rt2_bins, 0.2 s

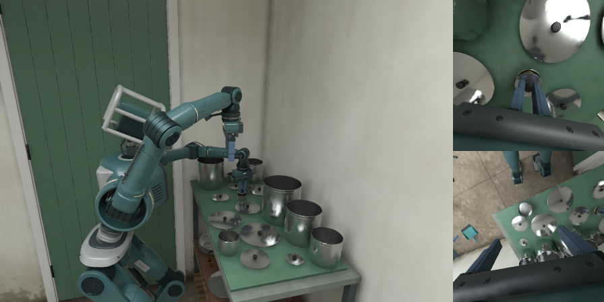R 407 -89 1224, 0 0 -100, 0 100 0, 110. L 526 341 870, 0 -1 -100, -94 -35 0, 15. Base. Camera 305 -1066 1536, 9 95 -30, 100 -9 2

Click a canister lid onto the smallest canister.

0 128 128 128 128 128 128 0 128 128 123 128 128 128 255 128 128 128
